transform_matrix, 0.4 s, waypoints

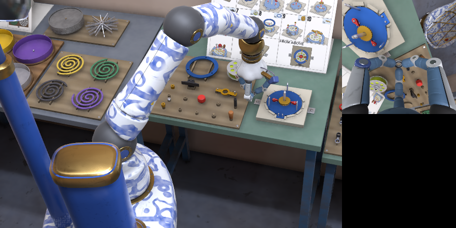R 408 -360 73, 0 -1 -100, -23 97 -1, 15, tips 0 -17 132, 13 8 133, -13 7 132. Base. Camera -878 -301 1317, 69 11 -71, 5 -99 -10
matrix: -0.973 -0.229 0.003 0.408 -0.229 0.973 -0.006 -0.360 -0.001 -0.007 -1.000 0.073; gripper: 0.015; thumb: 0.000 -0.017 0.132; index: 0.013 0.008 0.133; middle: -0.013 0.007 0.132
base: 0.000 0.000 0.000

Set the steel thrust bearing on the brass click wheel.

matrix: -0.969 -0.247 0.001 0.427 -0.247 0.969 -0.013 -0.460 0.003 -0.013 -1.000 0.073; gripper: 0.000; thumb: 0.000 -0.015 0.131; index: 0.008 0.005 0.130; middle: -0.008 0.005 0.129
